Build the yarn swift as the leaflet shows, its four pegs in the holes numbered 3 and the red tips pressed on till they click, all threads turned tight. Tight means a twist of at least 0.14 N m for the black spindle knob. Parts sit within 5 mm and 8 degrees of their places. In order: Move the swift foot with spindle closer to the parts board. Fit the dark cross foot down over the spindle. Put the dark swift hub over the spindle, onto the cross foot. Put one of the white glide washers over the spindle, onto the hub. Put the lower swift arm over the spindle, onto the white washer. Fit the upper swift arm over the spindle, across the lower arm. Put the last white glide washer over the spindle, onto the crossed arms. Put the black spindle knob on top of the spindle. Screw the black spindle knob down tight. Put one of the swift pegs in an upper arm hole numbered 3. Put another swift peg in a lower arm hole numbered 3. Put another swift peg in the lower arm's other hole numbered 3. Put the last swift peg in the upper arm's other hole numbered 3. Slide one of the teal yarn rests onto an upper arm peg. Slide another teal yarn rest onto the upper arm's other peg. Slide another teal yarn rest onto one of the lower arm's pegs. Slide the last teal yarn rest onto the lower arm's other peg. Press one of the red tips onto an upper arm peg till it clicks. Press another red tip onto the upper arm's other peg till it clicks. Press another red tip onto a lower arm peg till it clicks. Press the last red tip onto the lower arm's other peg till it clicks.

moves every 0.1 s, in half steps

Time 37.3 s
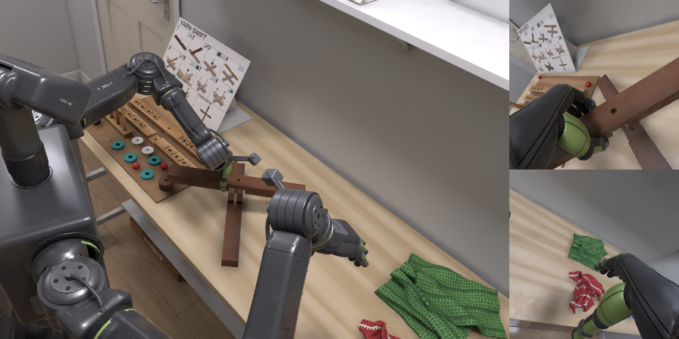C542 R546659372500600500589500546096t515488623i521606624m504606625r487607622l472604602e506654300 L497717481506600501494501400040t516482624i521427625m504427625r487427621l472428609e442649506

L496506500502498495500
L494508501502498495500
L494508501502500495500
L496508502502500495500
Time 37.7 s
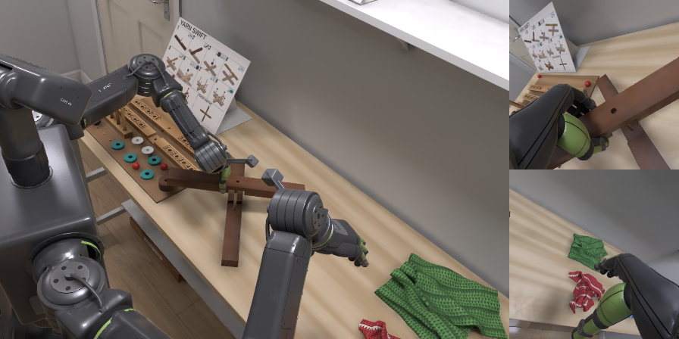C542 R546659372500600500589500546096t515488623i521606624m504606625r487607622l472604602e506654300 L497719481509600503495503400040t516482624i521427625m504427625r487427621l472428609e441651506

L496508502502500495500
L496508500502500495500
L494508501502500495500
L494508501502500495500
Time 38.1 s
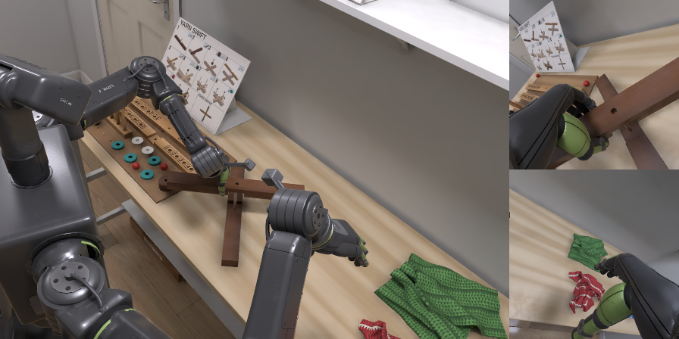C542 R546659372500600500589500546096t515488623i521606624m504606625r487607622l472604602e506654300 L496722481512599504495505400040t516482624i521427625m504427625r487427621l472428609e441652506

L496508502
L496508502
L498508501
L497506499
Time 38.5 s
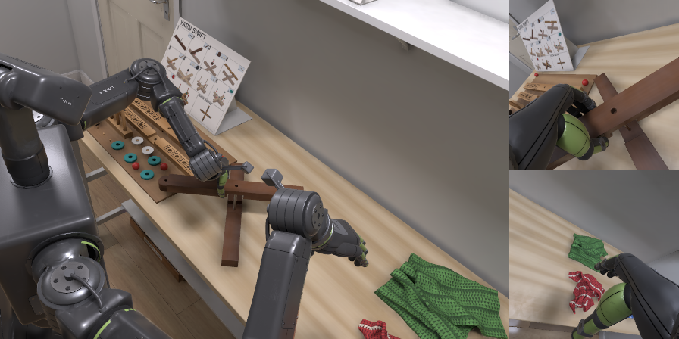C542 R546659372500600500589500546096t515488623i521606624m504606625r487607622l472604602e506654300 L496724481513599505495505400040t516482624i521427625m504427625r487427621l472428609e442654506

L497506499
L496508502
L498508501
L498508501
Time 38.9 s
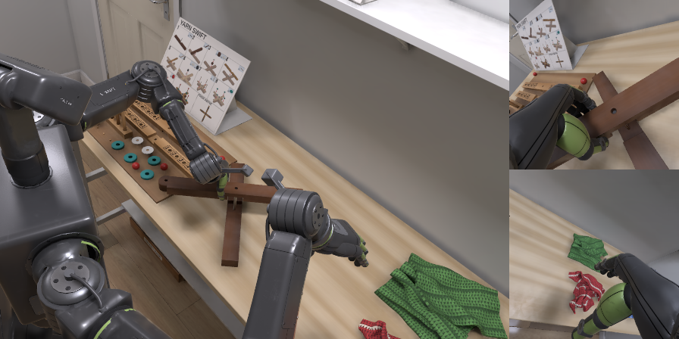C542 R546659372500600500589500546096t515488623i521606624m504606625r487607622l472604602e506654300 L496727481513599505495505400040t516482624i521427625m504427625r487427621l472428609e442656506

L498508501
L496506502501500497500
L496506500
L497508499
